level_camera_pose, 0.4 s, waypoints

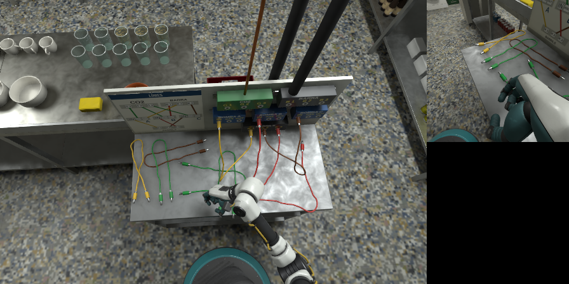R -8 1048 125, -23 83 -50, -73 19 65, 13, tips 18 27 106, 18 67 108, 6 44 75, -10 40 66, -21 39 60. Base. Camera 2003, -1 93 36, 100 1 0
R498762281477583450427519565013t500500500i500500500m500500500r500500500l500500500 B500500500

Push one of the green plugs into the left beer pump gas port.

R514771284493587451404507526014
